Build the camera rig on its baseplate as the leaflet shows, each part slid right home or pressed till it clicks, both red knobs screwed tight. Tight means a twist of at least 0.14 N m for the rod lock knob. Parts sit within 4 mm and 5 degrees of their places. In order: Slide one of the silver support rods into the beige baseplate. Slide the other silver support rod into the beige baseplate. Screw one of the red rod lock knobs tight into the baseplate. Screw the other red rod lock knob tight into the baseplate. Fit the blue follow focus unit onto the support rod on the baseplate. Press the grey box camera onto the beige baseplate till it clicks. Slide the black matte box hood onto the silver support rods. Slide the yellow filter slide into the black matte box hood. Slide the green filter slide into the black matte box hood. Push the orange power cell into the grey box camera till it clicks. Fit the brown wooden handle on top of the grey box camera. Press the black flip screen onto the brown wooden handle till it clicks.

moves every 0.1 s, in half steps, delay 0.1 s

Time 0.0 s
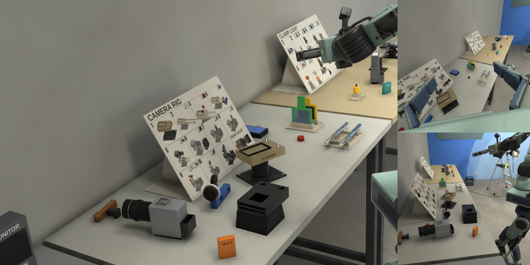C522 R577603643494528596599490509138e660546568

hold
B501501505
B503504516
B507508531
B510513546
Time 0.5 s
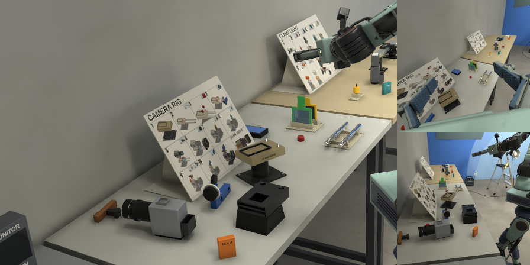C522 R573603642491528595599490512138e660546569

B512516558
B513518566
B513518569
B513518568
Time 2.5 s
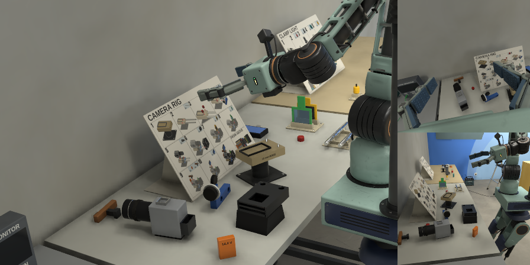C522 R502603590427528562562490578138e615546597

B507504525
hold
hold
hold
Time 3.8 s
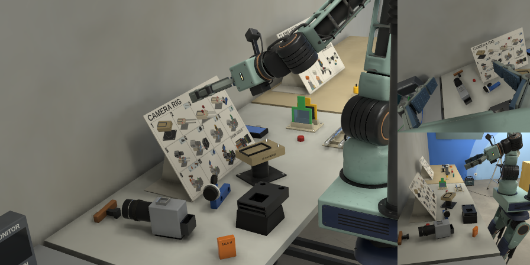C522 R500609600436544563572504570138e614547600

R551528591467540493500e528514520
R551530591467546493500e516506506
R547532591468552492500e497496488
R543536594470556491460e473484475
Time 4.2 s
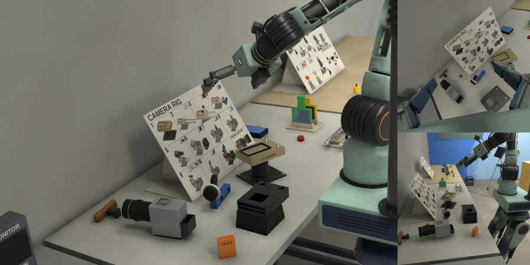C522 R511616621458564565589515543138e620550604

R539538594472560490460e453478466
R540540591474560491460
R541542590479558490460
R544542591483558490460
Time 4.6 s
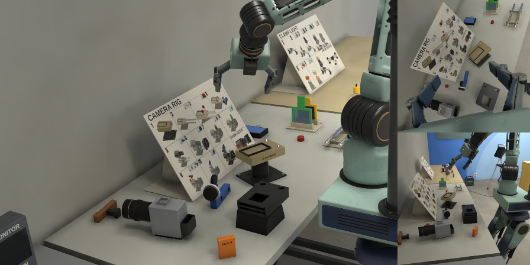C522 R520624641491580560599514497116e612546598

R545544588489554488460
R546546587493548490460
R548548583497538492460
R552550581498528494500
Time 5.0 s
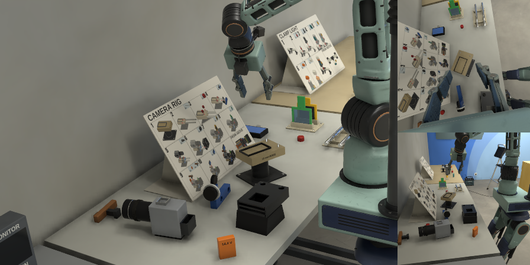C522 R530634661520585548590503457059e587542587

R552554578499514496500
R556556576501504497500
R561554573e446514517
R563550569e456514525
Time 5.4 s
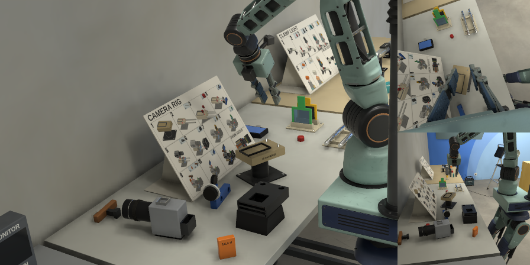C522 R541646678530585544583499444033e567546585

R567544571501498502500e467514534
R570536571
R571534570
R572536568
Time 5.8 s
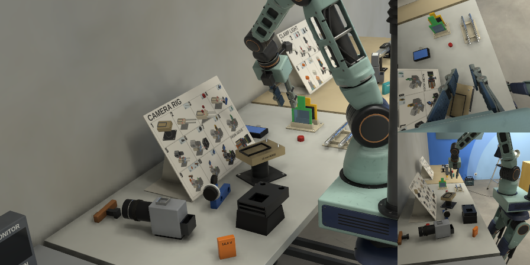C522 R556655694530585543583500444033e558549593

R572540568
R569544567
R567548564
R567554564
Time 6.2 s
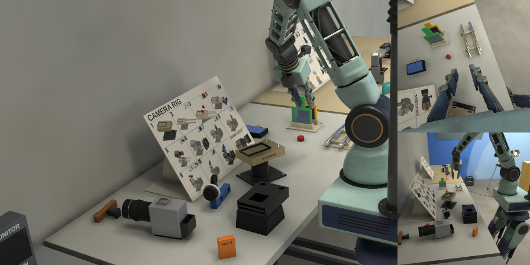C522 R572664709530585543583499444033e556554607

R564556563
R563558561
R561560563
R558562562
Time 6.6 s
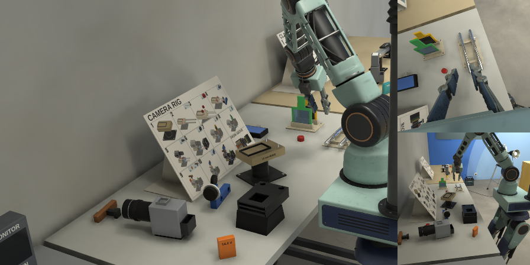C522 R588676724530585543583499444033e559561626

R556566559
R552568556
R538564547503498501500
R522554533
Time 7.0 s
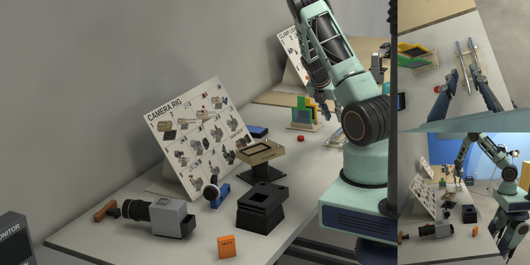C522 R601690737530585543583499444033e566571643

R507532517
hold
R494500499
hold
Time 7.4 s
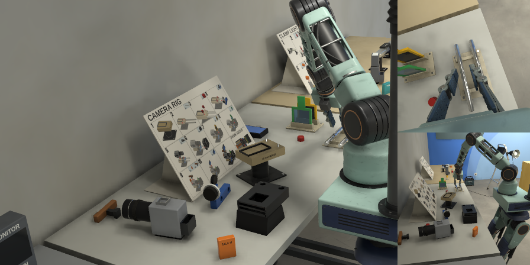C522 R605697742529585544583500445033e568577649

hold
hold
R500512507
R501526516
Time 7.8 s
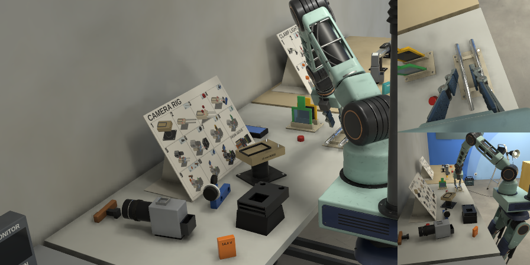C522 R604697742529585544583500445033e568577649

R504534521497498499500
R508532519
R508530516
R506526513
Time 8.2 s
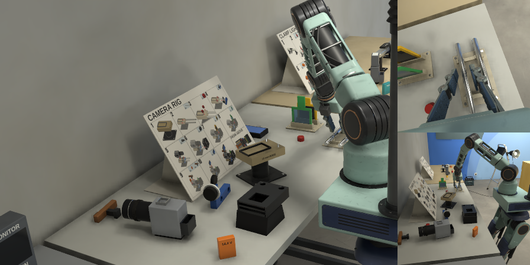C522 R605704746529585543584499446033e569583654

R506512508
R503504501e492506503
Re490502499
R497500499500500500467
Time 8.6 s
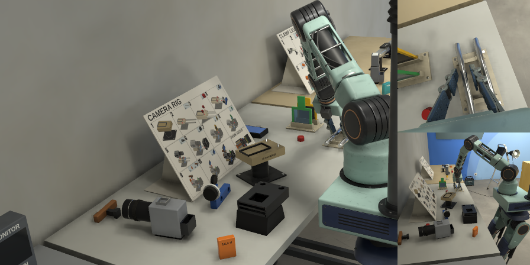C522 R606707747529585544584499446033e570586656

hold
hold
R500500500
hold
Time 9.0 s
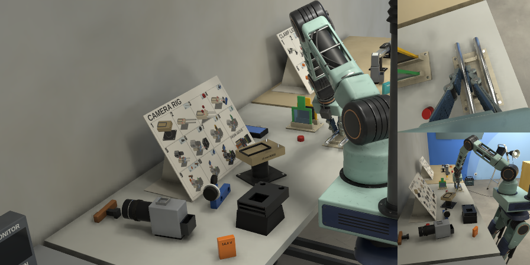C522 R606707747529585544584499446014e569586656

hold
hold
hold
R500472500
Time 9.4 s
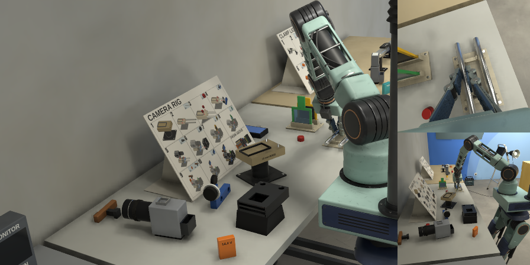C522 R606707747529585544584499446013e569586656

R498444497500502500500
R481428482500510500500
R461434463500518500500
R437460446498526501500
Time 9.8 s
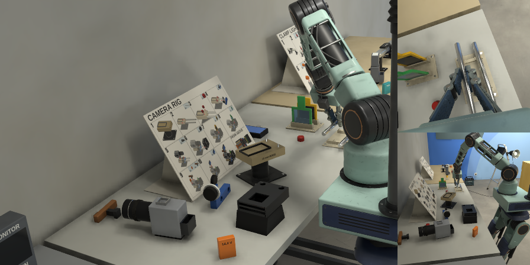C522 R603695745531585543581500442013e568580651

R424486433498530501500
R421498428499532498500
R417500426499532498500
R416500429499530498500
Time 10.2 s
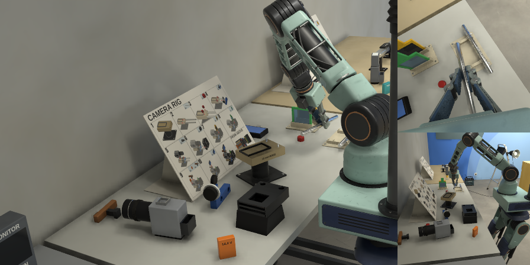C522 R587692730539585535567500425013e550577640

R417500433499526498500e430516446
R428500447500516500500e444514453
R443502461500508500500e464508464
R469502480e484502484
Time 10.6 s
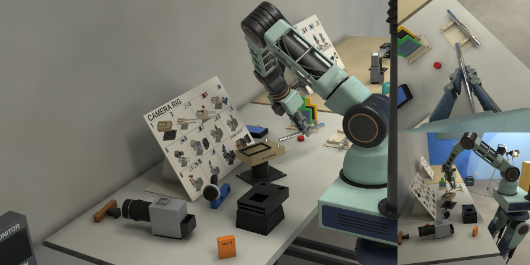C522 R571691718544585529555500416013e535579628

R488500493e496500498
Re502500503
hold
R500500500500500500500
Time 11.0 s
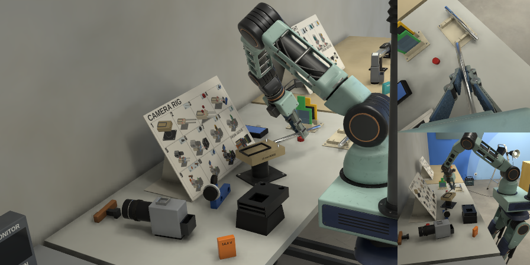C522 R567692715544585528553500415013e533580626

R496498498
R492498496
R491498494
R491498494
R491498494498502501500
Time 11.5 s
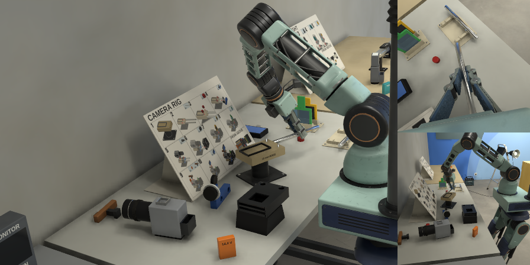C522 R566691715545585528553500415013e532579625

R491500494
R489500495500500500500
R488500493
R491500494
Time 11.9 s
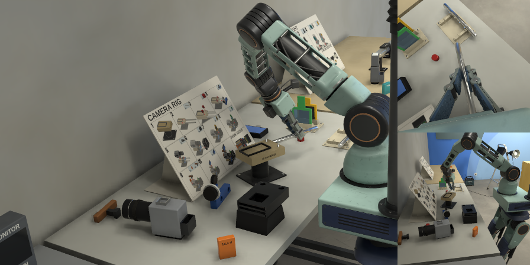C522 R564691713545585527553499415013e532579624

R492500496
hold
hold
hold
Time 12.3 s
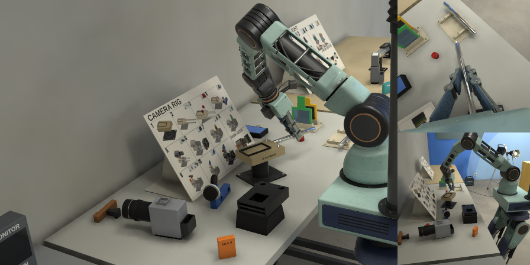C522 R562691712545585527553499415013e531579623

R482498488
R463498477
R451500470
R451500470
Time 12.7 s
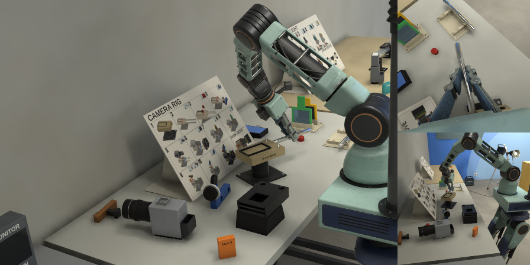C522 R557691709545585527553500415013e530579620

R456500474
R463500477
R473500485
R483500490
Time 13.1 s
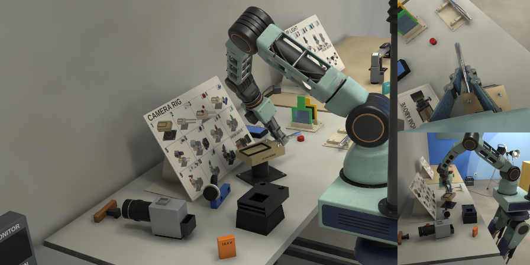C522 R548691703545585527553499415013e526579615

R492500496
hold
hold
R499500498500500500500
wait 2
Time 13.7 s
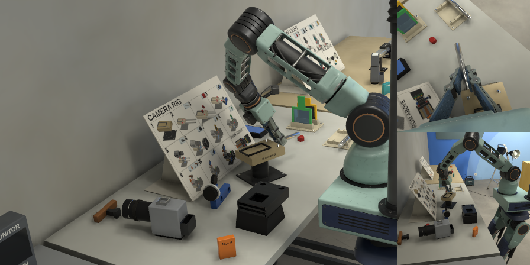C522 R548691703545585527553499415013e526579614

hold
R500500500
hold
hold
hold
R500500500500500500513
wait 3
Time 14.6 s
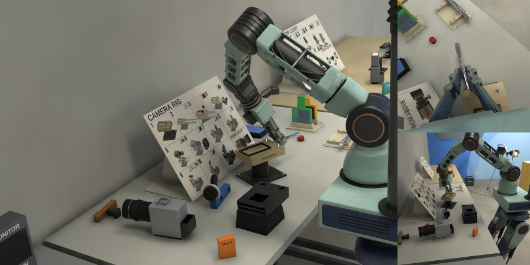C522 R548691703545585527553499415020e526579614

hold
hold
R484476491
R474452483
R494442492500496500500
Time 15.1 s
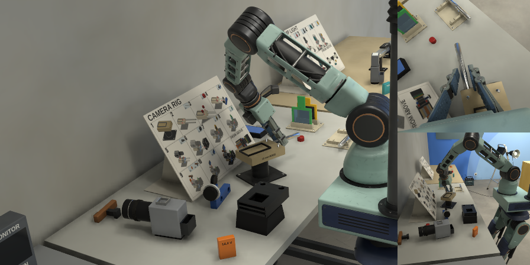C522 R546690702545585527553499415027e526578613

R531448510498490501506
R567474528498486501500
R589498539500484500500
R597512544500484500500
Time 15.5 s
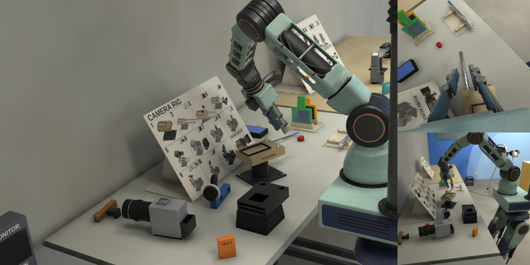C522 R552679704543585530558499419033e533570611

R597514544500484500500e542488544
R599514544500482500500e546490546
R599514544501480502500e554490548
R598514545501480502500
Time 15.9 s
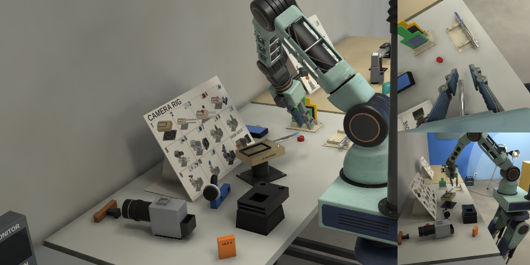C522 R573682713538586534568499427033e543567621

R595512545502482499500
R596512542502482499500
R594516543502484499500
R589528546503486501500
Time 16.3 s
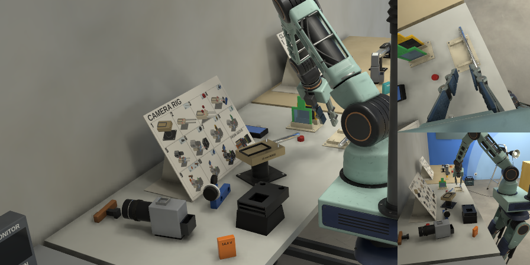C522 R595686723533586540578499437033e557566632

R577544547503486501500
R552550542502490499500
R528548532
R508530516
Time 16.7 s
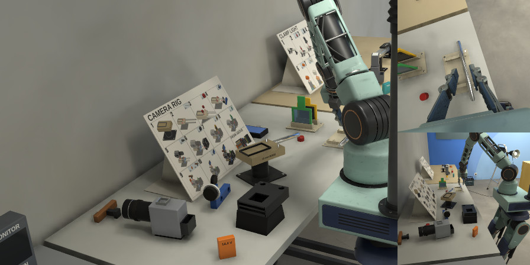C522 R612694733529585543583499445033e572571645

R502510503
hold
hold
hold
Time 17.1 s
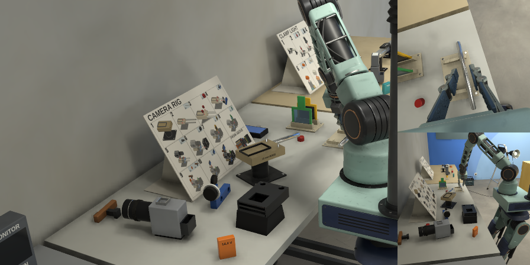C522 R613698735529585544584499445033e573574648

hold
R506510508
R510522515500498500500
R514530517
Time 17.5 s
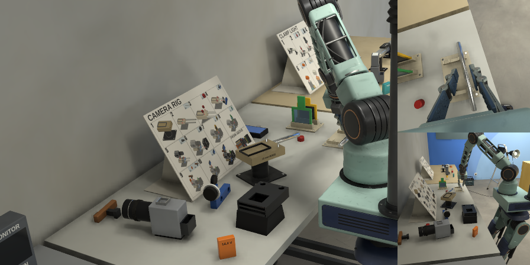C522 R613699736529585544584499445033e573575649

R514530517
R511526517
R508522512
R504514507
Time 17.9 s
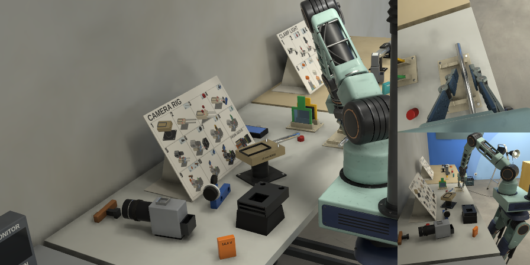C522 R616706740529585544584499446033e576580653

hold
R500500500
R499500498500500500467
hold
hold
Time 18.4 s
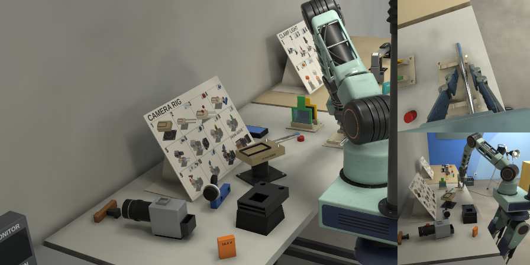C522 R616707740529585544584499446032e576582655

hold
hold
hold
hold
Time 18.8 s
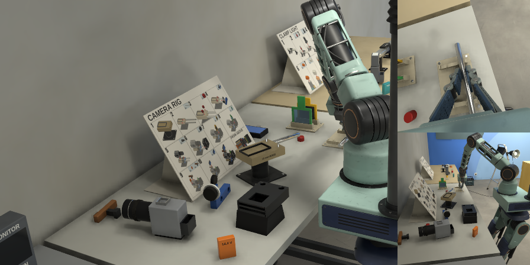C522 R616707740529585544584499446014e576582655

hold
R500474500
R499448498
R488428486500506500500
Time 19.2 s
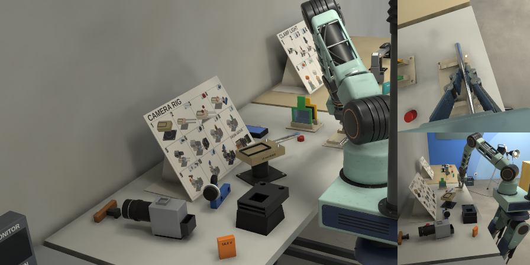C522 R616705741529585544584499446014e576580654

R474428472498514501500
R451452451498520501500e432468452
R435484435498524501500e408488453
R429498430500526500500
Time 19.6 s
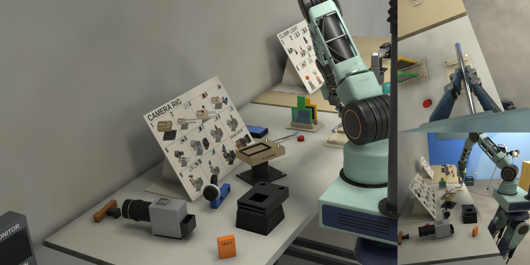C522 R612692736531585542580500440014e570571644

R429500427499526498500
R429500427499526498500
R427502426499526498500
R424502430499524498500
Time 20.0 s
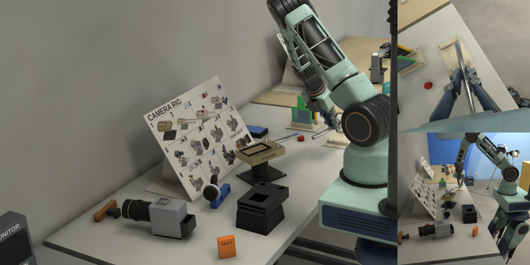C522 R595691719539585535566500425014e550571633

R427500438499520498500
R436500451500514500500e449510452
R449502464e463508462
R471502481500502500500e482504481
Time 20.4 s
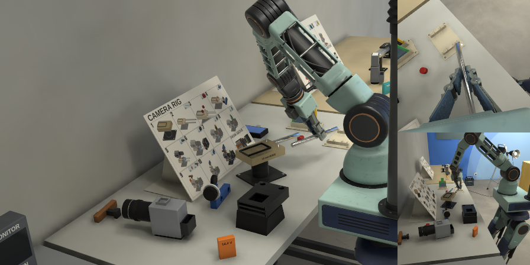C522 R579691705544585529554500416014e536573621

R491500494e497500495
Re504498502
hold
hold
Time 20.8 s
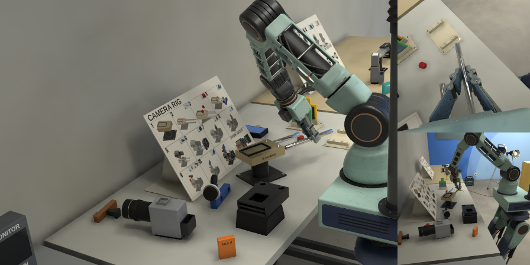C522 R576691702545585528553500415014e534573618

R496500498
R492500496
R490500492499500498500
R490500492
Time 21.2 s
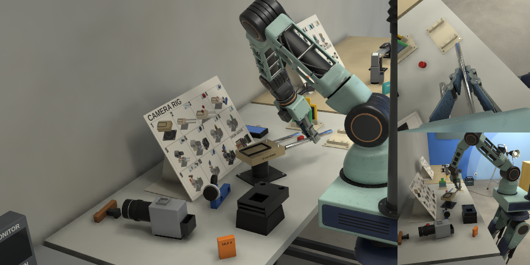C522 R575691702545585528554500416014e534573618

R489500495
R489500495
R491500494
R491500494
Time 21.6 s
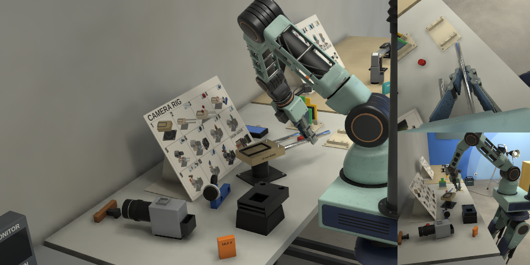C522 R572691701545585528553499415014e533573616

R491500494
R491500494
R495500496
hold
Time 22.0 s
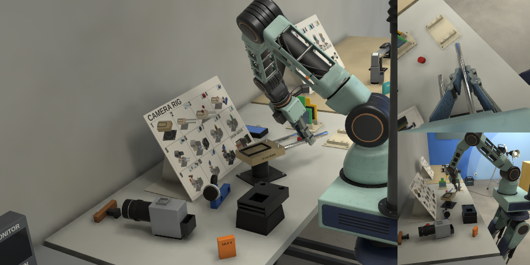C522 R571691699545585528553499415014e532573615

hold
R482500488
R463500477
R451498470
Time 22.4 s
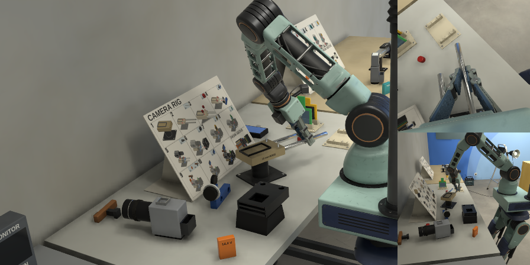C522 R569691698545585528553500415014e531573614

R451500470
R458500473
R466500477
R474500483
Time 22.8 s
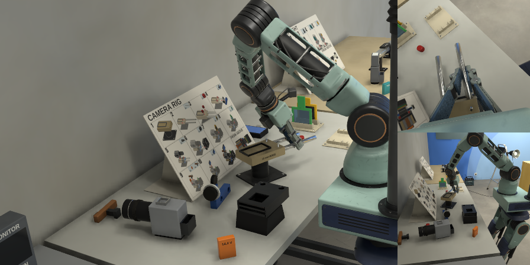C522 R559691692545585528553500415014e528573607

R483500490
R492500496
hold
R495500496
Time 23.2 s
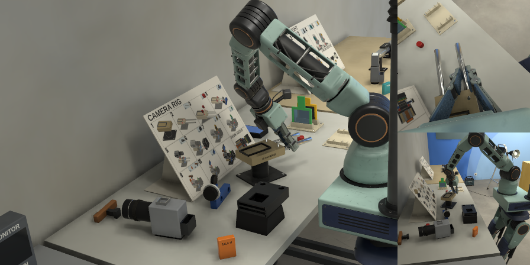C522 R555691690546585528553499415014e527574605

hold
R499500498
hold
hold
hold
R500500500
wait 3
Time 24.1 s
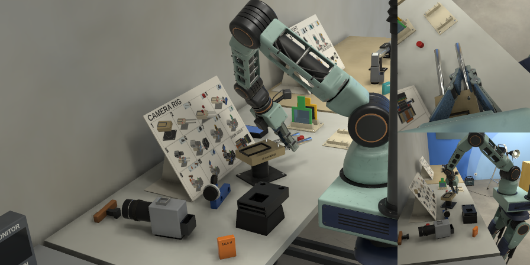C522 R555691690545585528553499415014e527574605

R500498500500500500513
R500500500
R500500500
hold
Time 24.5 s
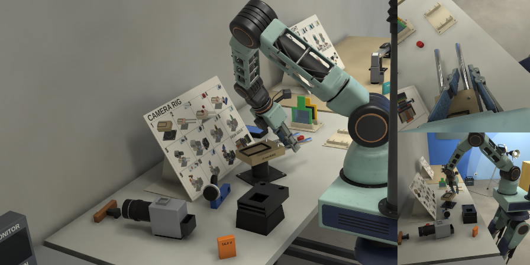C522 R555691690545585528553499415027e527573605

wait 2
R484478491
R467454479498500501500
R451438466495496503500
R442438457492494506500
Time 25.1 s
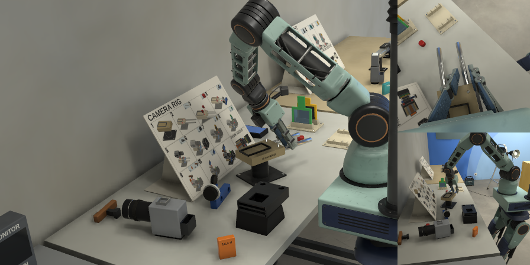C522 R552686688545585528554499416027e529570602

R430448446489490509500
R423464439486490512500e533466466
R418478435483488511500
R415490434483486511520
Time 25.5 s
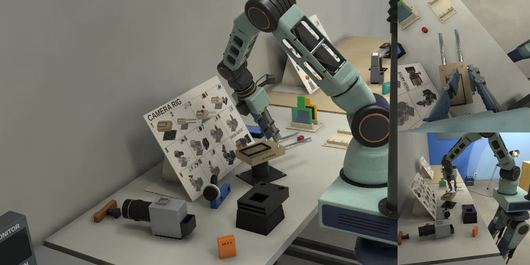C522 R537675676537590524559497419027e537561593

R415494434484486513500
R413496438484486516500
R411498442484486516500
R407500444484484516500e501500497
